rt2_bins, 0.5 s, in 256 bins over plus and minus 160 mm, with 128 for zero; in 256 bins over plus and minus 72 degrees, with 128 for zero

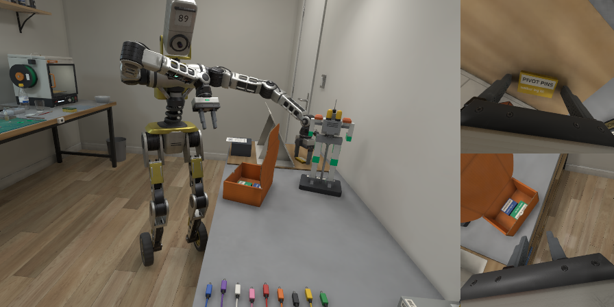R 434 35 233, 53 0 -85, 0 -100 0, 37. L 425 586 23, 0 0 -100, 99 -12 0, 100. Base. Camera 1433 -382 488, -84 44 -33, 44 89 6

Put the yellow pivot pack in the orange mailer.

0 128 128 128 128 128 128 168 129 127 141 128 128 128 118 128 128 128
